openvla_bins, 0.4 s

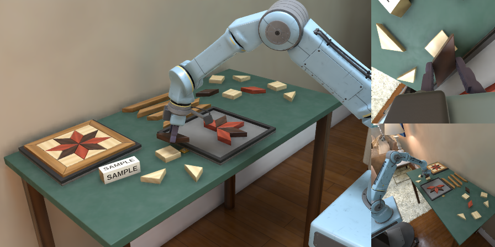R -38 42 1242, -20 89 41, -8 -44 90, 40. Base. Camera 659, -4 -90 -44

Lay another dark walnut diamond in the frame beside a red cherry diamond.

170 96 195 128 138 132 112 128 128 128
